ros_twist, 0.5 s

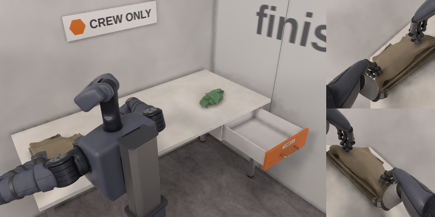R 477 -17 862, 35 1 -94, 94 4 35, 48, tips 15 15 124, 21 79 125, 4 79 125, -13 79 122, -28 81 109. L 508 168 863, 34 -11 -94, -89 28 -35, 48, tips 15 -15 125, 21 -79 125, 4 -79 125, -13 -79 122, -28 -81 109. Base. Camera -781 490 1877, 63 -58 -51, -70 -72 -4

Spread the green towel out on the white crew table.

right_twist: {linear: {x: 0.003, y: -0.012, z: 0.104}, angular: {x: -0.01, y: 0.29, z: 0.02}}
right_gripper: {position: 0.062}
right_thumb: {thumb_x: 0.000, thumb_y: -0.009, thumb_z: 0.000}
right_index: {index_x: 0.000, index_y: 0.008, index_z: 0.000}
right_middle: {middle_x: 0.000, middle_y: 0.010, middle_z: 0.000}
right_ring: {ring_x: 0.000, ring_y: 0.010, ring_z: 0.000}
right_little: {little_x: 0.000, little_y: 0.010, little_z: 0.000}
left_twist: {linear: {x: 0.012, y: 0.002, z: 0.103}, angular: {x: 0.08, y: 0.28, z: -0.01}}
left_gripper: {position: 0.063}
left_thumb: {thumb_x: 0.000, thumb_y: 0.008, thumb_z: 0.000}
left_index: {index_x: 0.000, index_y: -0.008, index_z: 0.000}
left_middle: {middle_x: 0.000, middle_y: -0.008, middle_z: 0.000}
left_ring: {ring_x: 0.000, ring_y: -0.008, ring_z: 0.000}
left_little: {little_x: 0.000, little_y: -0.006, little_z: 0.000}
cmd_vel: {linear: {x: 0.000, y: 0.000}, angular: {z: 0.000}}
